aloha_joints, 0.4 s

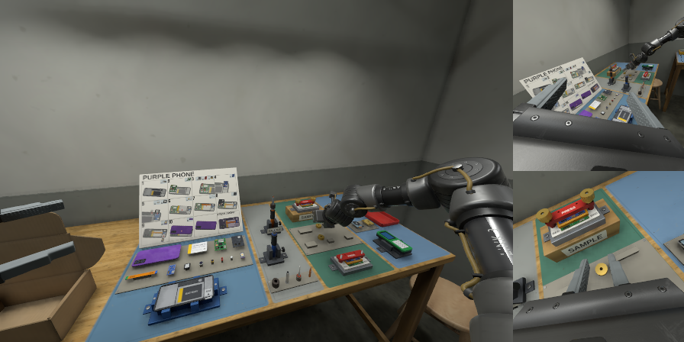R joints -54 125 27 96 -28 -26 -35, 656 -566 53, 71 -30 -64, -39 -92 0, 35. L joints 57 53 -16 120 -53 10 -108, 534 204 310, 46 -88 -7, -84 -41 -36, 110. Torso joints 588. Base. Camera 136 -36 509, 88 -36 -31, -38 -92 0
[0.994, 0.924, -0.276, 2.101, -0.925, 0.173, -1.882, 1.00, -0.937, 2.178, 0.468, 1.672, -0.497, -0.453, -0.617, 0.32, 0.588, 0.000, 0.000, 0.000]

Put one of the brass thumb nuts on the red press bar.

[0.994, 0.924, -0.276, 2.101, -0.925, 0.173, -1.882, 1.00, -0.977, 2.180, 0.464, 1.668, -0.461, -0.474, -0.619, 0.32, 0.588, 0.000, 0.000, 0.000]
